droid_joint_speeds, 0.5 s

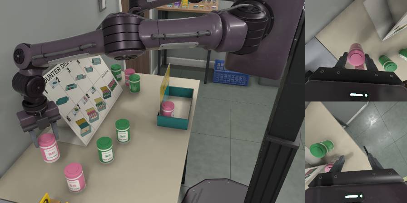R joints 91 8 -134 30 -64 37 -38, 666 -233 123, 0 0 -100, -35 -93 0, 73. L joints 96 44 -127 44 -68 26 -112, 576 507 137, 1 0 -100, -43 -90 0, 53. Torso joints 841. Base. Camera -20 898 712, 39 -73 -57, -89 -46 0

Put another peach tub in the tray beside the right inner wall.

[-0.01, -0.01, -0.01, -0.01, 0.00, 0.01, 0.00, 0.33, 0.33, 0.57, 0.29, 1.30, -0.28, -0.57, 0.79, 0.57, 0.000, 0.000, 0.000, 0.000]
